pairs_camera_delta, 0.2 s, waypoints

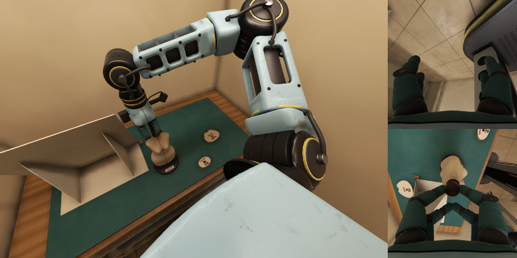R -153 14 447, 0 64 77, 65 59 -48, 18, tips 18 -17 130, 19 17 130, -19 5 126, -19 -5 126. L -110 909 513, 39 73 56, 8 -64 77, 112, tips 19 66 131, 19 -66 131, -19 -66 131, -19 66 131. Base. Head -46 50. Camera 1479, 0 -64 -77

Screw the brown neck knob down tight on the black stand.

R: position x=-4 y=-8 z=+6 rotation rx=-0.1 ry=+24.2 rz=+29.3 grip=-15 thumb thumb_x=+0 thumb_y=+18 thumb_z=-8 index index_x=+0 index_y=-28 index_z=-14 middle middle_x=+0 middle_y=-15 middle_z=-8 ring ring_x=+0 ring_y=+15 ring_z=-8 | L: position x=+0 y=+0 z=+0 rotation rx=+0.0 ry=-0.2 rz=+0.1 | base forward=+0 left=+0 turn_left=+0.0 | head pan=+0.2 tilt=+0.0
